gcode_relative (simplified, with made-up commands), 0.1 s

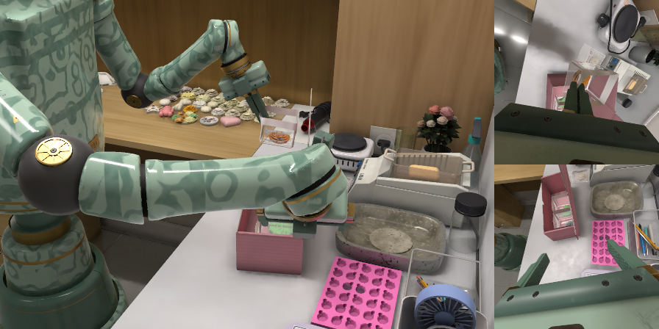R 577 -196 214, -3 67 -74, 100 3 -1, 110. L 459 274 190, 45 -1 -89, 89 -2 45, 2. Camera 585 -892 684, -12 87 -47, 99 14 0

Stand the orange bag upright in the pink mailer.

T2 G91 G1 X3.5 Y-14.3 Z-1.2 A0.0 B0.2 C0.3 S0.0
